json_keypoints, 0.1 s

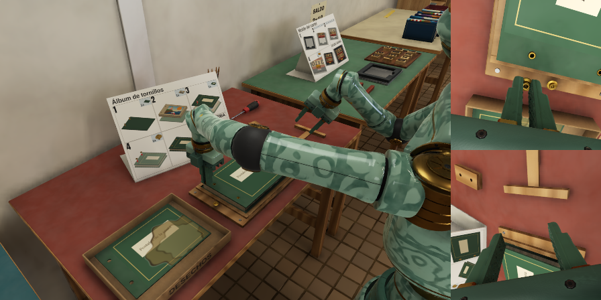R 524 -174 954, 51 8 -85, -84 -16 -52, 54. L 634 227 902, 0 0 -100, -100 -1 0, 9. Base. Camera 61 764 1554, 55 -61 -57, -75 -66 -3
{"right": {"points": [461.9, -183.2, 1056.2, 554.8, -167.7, 973.0, 492.3, -179.6, 934.3]}, "left": {"points": [633.9, 227.5, 1022.1, 619.2, 226.8, 902.1, 648.2, 227.1, 902.1]}, "base": [0.0, 0.0, 0.000]}

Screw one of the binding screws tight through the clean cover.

{"right": {"points": [462.0, -183.2, 1056.0, 554.8, -167.8, 972.8, 492.4, -179.6, 934.2]}, "left": {"points": [634.6, 209.7, 1029.2, 623.7, 208.3, 909.3, 643.7, 210.5, 909.1]}, "base": [0.0, 0.1, 0.000]}
